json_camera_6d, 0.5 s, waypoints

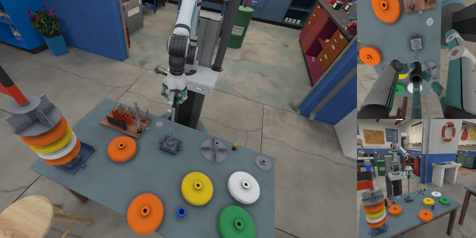R -20 -91 780, -8 67 74, 99 -2 13, 23, tips 0 -18 146, 93 -31 143, 12 16 146, -12 17 147, -94 -30 143. Base. Camera 913, 8 -67 -74
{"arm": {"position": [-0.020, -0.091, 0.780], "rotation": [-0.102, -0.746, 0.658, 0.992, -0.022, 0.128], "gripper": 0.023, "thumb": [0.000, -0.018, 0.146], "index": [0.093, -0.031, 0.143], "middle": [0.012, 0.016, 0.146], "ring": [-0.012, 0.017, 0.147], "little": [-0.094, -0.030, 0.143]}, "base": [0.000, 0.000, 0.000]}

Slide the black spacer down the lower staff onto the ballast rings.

{"arm": {"position": [-0.026, -0.046, 0.830], "rotation": [-0.102, -0.744, 0.660, 0.991, -0.134, 0.003], "gripper": 0.008, "thumb": [0.000, -0.014, 0.144], "index": [0.093, -0.031, 0.143], "middle": [0.009, 0.013, 0.145], "ring": [-0.009, 0.013, 0.145], "little": [-0.094, -0.031, 0.142]}, "base": [0.000, 0.000, 0.000]}
